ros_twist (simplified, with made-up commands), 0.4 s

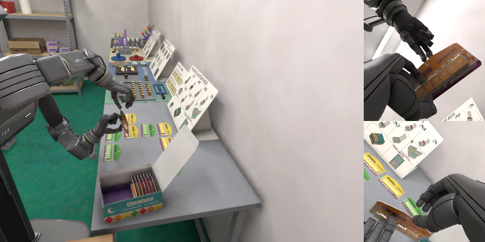R 461 101 262, 6 2 -100, 91 41 7, 13, tips 13 26 105, 20 52 106, 5 52 105, -9 33 55, -18 33 50. L 451 122 181, 90 44 0, 0 0 -100, 9, tips 14 -24 91, 15 -52 91, 5 -38 53, -8 -35 47, -18 -35 42. Base. Camera 672 -673 643, 1 87 -49, 100 2 6

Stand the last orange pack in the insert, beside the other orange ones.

right_twist: {linear: {x: -0.002, y: -0.002, z: -0.036}, angular: {x: 0.00, y: -0.02, z: 0.14}}
right_gripper: {position: 0.013}
right_thumb: {thumb_x: 0.000, thumb_y: 0.000, thumb_z: 0.000}
right_index: {index_x: 0.000, index_y: 0.000, index_z: 0.000}
right_middle: {middle_x: 0.000, middle_y: 0.000, middle_z: 0.000}
right_ring: {ring_x: 0.000, ring_y: 0.000, ring_z: 0.000}
right_little: {little_x: 0.000, little_y: 0.000, little_z: 0.000}
left_twist: {linear: {x: 0.000, y: 0.000, z: 0.000}, angular: {x: 0.00, y: 0.00, z: 0.00}}
left_gripper: {position: 0.000}
left_thumb: {thumb_x: 0.000, thumb_y: 0.000, thumb_z: 0.000}
left_index: {index_x: 0.000, index_y: 0.000, index_z: 0.000}
left_middle: {middle_x: 0.000, middle_y: 0.000, middle_z: 0.000}
left_ring: {ring_x: 0.000, ring_y: 0.000, ring_z: 0.000}
left_little: {little_x: 0.000, little_y: 0.000, little_z: 0.000}
cmd_vel: {linear: {x: 0.000, y: 0.000}, angular: {z: 0.000}}
